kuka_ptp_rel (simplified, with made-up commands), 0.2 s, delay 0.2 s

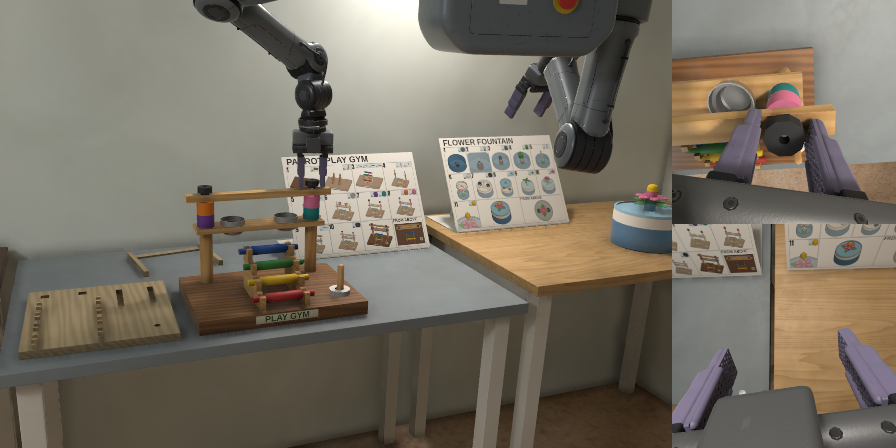R joints -6 -8 6 139 22 -107 -48, 408 -257 435, 47 17 -87, 34 -94 0, 94. L joints 77 56 -111 110 -61 -18 -44, 379 297 264, 1 0 -100, -9 -100 0, 41. Torso joints 739. Base. Camera -1194 557 615, 94 -19 -28, -19 -98 3

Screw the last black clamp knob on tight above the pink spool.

L: PTP_REL {A1 -1.42, A2 0.04, A3 2.08, A4 -0.23, A5 -1.26, A6 -0.40, A7 22.34}
